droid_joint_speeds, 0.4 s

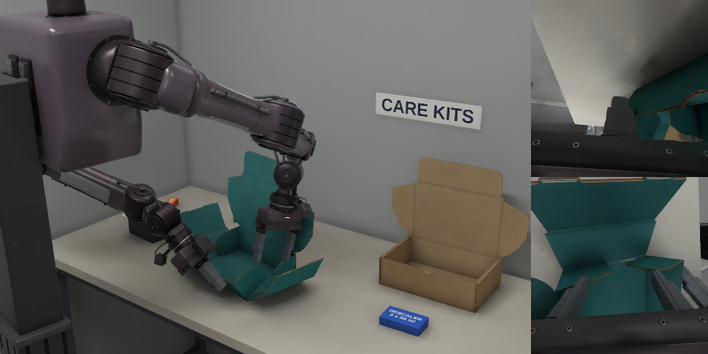R joints 64 12 -94 51 -79 -3 42, 456 -93 93, -28 1 -96, -96 3 28, 82. L joints 0 28 -55 93 -17 -21 12, 324 -55 51, 29 -66 -69, 92 40 0, 0. Torso joints 911. Base. Camera -514 -1256 832, 60 73 -33, 77 -64 -3

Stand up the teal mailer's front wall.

[-0.02, 0.16, 0.02, 0.34, 0.12, -0.20, 0.16, 0.23, 0.15, -0.05, 0.08, -0.04, -0.18, -0.04, 0.11, 1.00, 0.000, 0.000, 0.000, 0.000]
